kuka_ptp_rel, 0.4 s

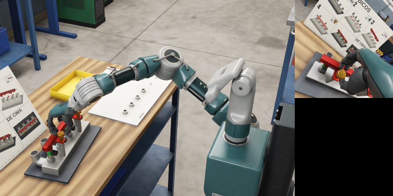R joints 120 11 -106 77 84 -69 67, 642 81 154, 6 1 -100, 100 5 6, 24, tips 7 29 123, 25 66 124, 6 71 125, -10 42 56, -22 41 51. Torso joints 512. Base. Camera -80 1056 1053, 32 -78 -54, -92 -38 1

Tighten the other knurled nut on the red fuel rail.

PTP_REL {A1 2.32, A2 0.17, A3 3.16, A4 -3.46, A5 3.29, A6 -3.88, A7 -5.52}
GRIP(74.3)
SET_thumb({thumb_x 6.2, thumb_y -22.7, thumb_z 2.4})
SET_index({index_x -1.8, index_y 25.0, index_z 1.8})
SET_middle({middle_x -0.1, middle_y 21.9, middle_z 0.5})
SET_ring({ring_x 0.1, ring_y -1.4, ring_z 7.5})
SET_little({little_x 0.8, little_y -0.9, little_z 6.3})
